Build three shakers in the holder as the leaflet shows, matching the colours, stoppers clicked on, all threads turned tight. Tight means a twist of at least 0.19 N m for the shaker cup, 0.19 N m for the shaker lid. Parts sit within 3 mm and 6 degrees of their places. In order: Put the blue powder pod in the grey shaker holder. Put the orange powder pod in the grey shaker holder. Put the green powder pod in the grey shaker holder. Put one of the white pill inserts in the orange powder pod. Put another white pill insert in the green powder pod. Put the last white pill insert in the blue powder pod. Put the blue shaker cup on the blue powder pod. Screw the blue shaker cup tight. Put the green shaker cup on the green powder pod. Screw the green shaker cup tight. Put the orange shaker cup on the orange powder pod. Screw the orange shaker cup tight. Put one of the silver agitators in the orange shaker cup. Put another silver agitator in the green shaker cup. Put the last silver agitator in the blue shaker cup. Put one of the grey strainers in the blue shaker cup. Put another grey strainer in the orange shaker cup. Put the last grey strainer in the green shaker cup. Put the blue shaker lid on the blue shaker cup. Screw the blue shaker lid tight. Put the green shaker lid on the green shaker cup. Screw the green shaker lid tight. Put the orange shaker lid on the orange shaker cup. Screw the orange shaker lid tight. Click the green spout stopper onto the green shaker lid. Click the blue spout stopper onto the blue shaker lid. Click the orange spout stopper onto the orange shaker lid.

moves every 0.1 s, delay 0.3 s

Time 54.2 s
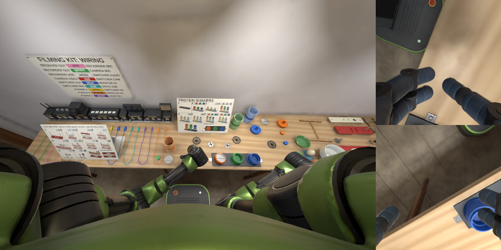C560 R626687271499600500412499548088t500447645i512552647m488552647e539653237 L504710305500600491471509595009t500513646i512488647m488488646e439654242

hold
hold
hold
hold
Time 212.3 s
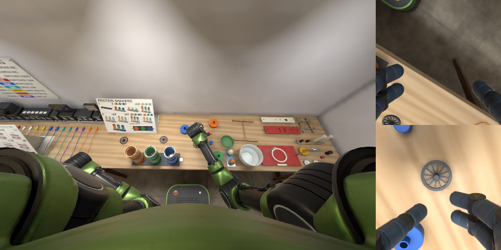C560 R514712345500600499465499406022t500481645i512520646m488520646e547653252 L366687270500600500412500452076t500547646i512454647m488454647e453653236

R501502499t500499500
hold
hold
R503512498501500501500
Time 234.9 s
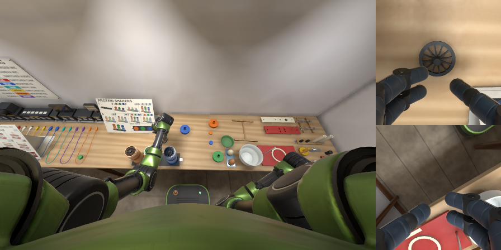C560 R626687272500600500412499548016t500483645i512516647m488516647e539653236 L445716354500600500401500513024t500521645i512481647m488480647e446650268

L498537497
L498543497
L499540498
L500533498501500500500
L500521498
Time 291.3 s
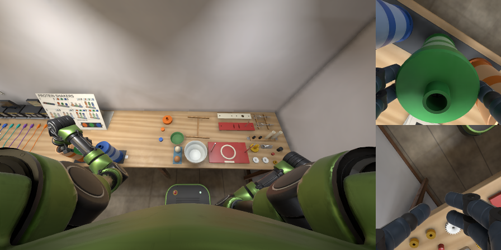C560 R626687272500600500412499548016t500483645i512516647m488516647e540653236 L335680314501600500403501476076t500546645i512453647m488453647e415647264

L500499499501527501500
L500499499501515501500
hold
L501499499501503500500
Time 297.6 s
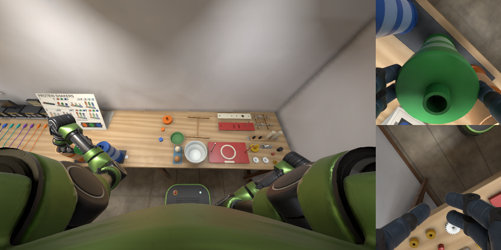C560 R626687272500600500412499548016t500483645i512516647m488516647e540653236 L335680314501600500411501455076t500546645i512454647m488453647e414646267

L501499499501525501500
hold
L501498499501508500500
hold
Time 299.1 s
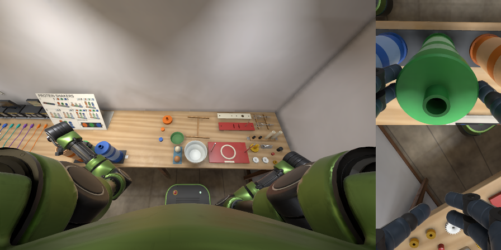C560 R626687272500600500412499548016t500483645i512516647m488516647e540653236 L335680314500600500400500510080t500549645i512452647m488451647e417649262

L509462504500502500500t500503500i500497500m500499500
L523463515500506500500t500505500i500495500m500496500
L538469525500509500500
L551481533500512500500
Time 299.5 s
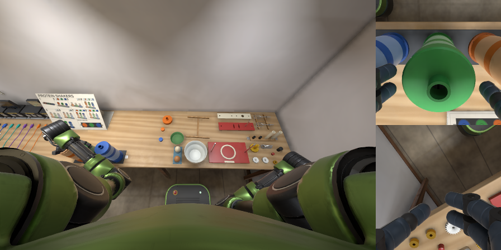C560 R626687272500600500412499548016t500483645i512516647m488516647e540653236 L336671315500600500401500511096t500558645i512444647m488445647e416648263

L558492537500513500500
L561503539500514500500
L561510540500514499500
L561516539500514499500
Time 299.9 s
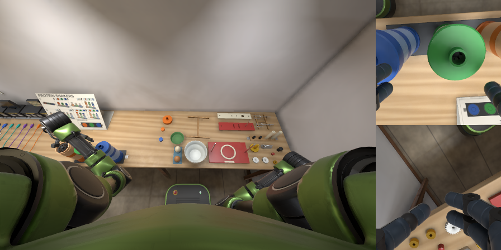C560 R626687272500600500412500548016t500483645i512516647m488516647e540653236 L349664324500600500402500522103t500561645i512441647m488441647e420648265

L561519539500514499500
L560521539501514499500
L560523539501513500500
L559524538501513500500
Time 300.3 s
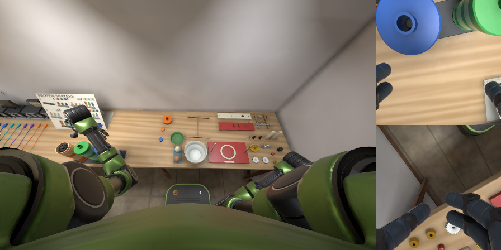C560 R626687272500600500412499548016t500483645i512516647m488516647e540653236 L365667335500600500406500534104t500561645i512440647m488441647e426650265

L559525538500513500500
L559526538500514499500
L558527538500514499500
L558527538501513499500
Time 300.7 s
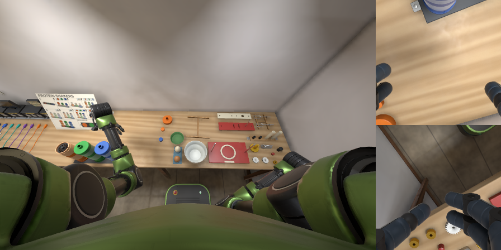C560 R626687272500600500412499548016t500483645i512516647m488516647e540653236 L383675347499600500412500547104t500561645i512440647m488441647e432650266

L557527538501513499500
L558527538501513500500
L558527538501514500500
L558528537501514500500
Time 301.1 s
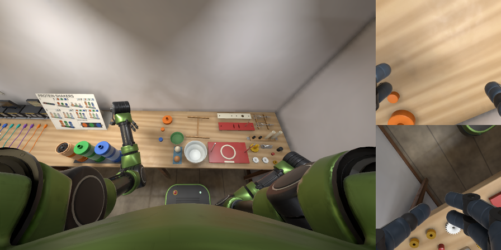C560 R626687272500600500412499548016t500483645i512516647m488516647e540653236 L403684361500600499421500561104t500561645i512440647m488441647e435650269

L558527538501513499500
L558527537501513499500
L558527538501513499500
L558527538501513499500
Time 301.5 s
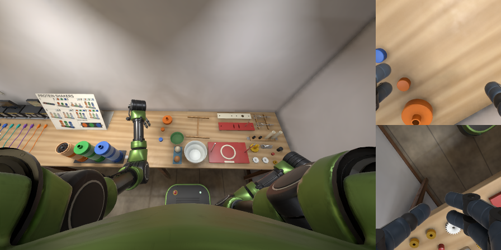C560 R626687272500600500412499548016t500483645i512516647m488516647e539653236 L419692372499600499429500571104t500561645i512440647m488441647e439648275

L556527537500513499500
L550523532500512500500
L541518526501510500500
L526511516
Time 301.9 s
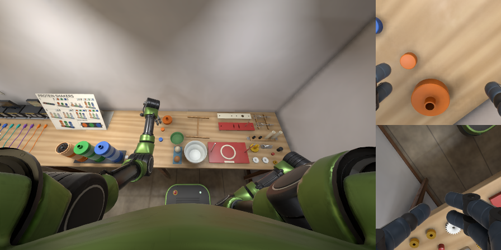C560 R626687272500600500412499548016t500483645i512516647m488516647e539653236 L437701384500600500440500580104t500561645i512440647m488441647e444644285

L513506508
hold
L501500500
hold
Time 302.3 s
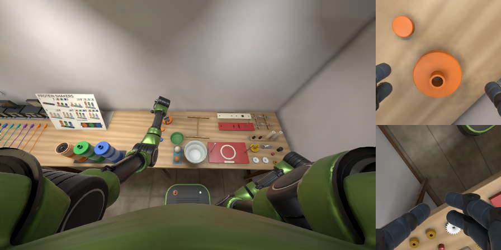C560 R626687272500600500412499548016t500483645i512516647m488516647e539653236 L449707392499600500448500586104t500561645i512440647m488441647e447639292

hold
hold
hold
L499499499
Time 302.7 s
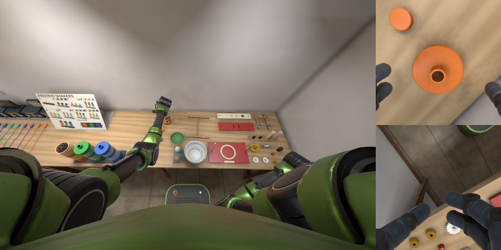C560 R626687272500600500412499548016t500483645i512516647m488516647e539653236 L450707392500600500449500586104t500561645i512440647m488441647e448639292

L498499499
hold
hold
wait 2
L503510501
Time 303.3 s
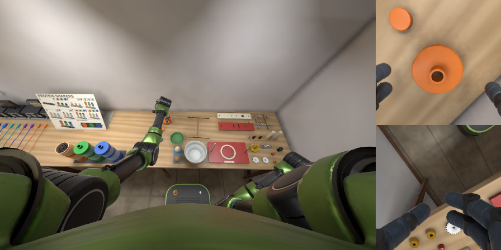C560 R626687272500600500412499548016t500483645i512516647m488516647e539653236 L449707393500600500449500586104t500561645i512440647m488441647e447639292

L506521503
L506534503
L505539502
L503538500
L502531500500501499500t500495501i500504500m500503500
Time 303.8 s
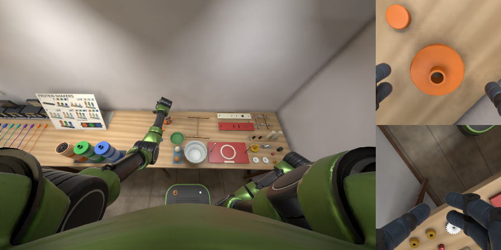C560 R626687272500600501412499548016t500483645i512516647m488516647e539653236 L451712394500600500449500586104t500561645i512440647m488441647e448638295

L500520499t500487501i500512500m500511500
L499511499t500487500m500511500
L499504499500500500500t500489500i500512500m500511500
Lt500495500i500504500m500504500
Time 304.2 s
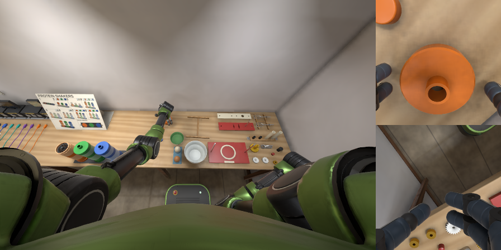C560 R626687272500600500412499548016t500483645i512516647m488516647e539653236 L452723394500600500449500586095t500557646i512444647m488444647e449634299

Lt500496500i500504500m500504500
Lt500489500i500509500m500508500
Lt500483498i500514499m500513499
hold
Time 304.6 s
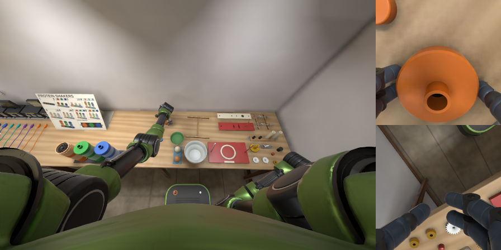C560 R626687272500600500412499548016t500483645i512516647m488516647e539653236 L451724394500600500449500586077t500547646i512453647m488453647e449634300

L500497498t500482498i500516499m500514499
L499489498
L496478497500498500500
L487463493500494500500m500514499
L476453488500489500500
L464450481500483500500
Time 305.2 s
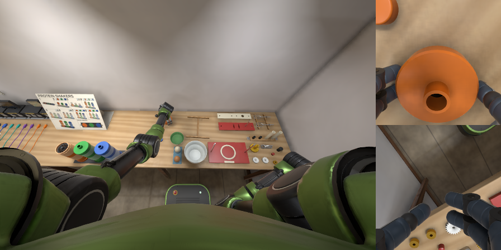C560 R626687272500600500412499548016t500483645i512516647m488516647e539653236 L451720394500600500448500586076t500546645i512453647m488453647e449635298

L454453477500479500500
L447459476500476500500
L443464476500475500500
L442469478499474500500
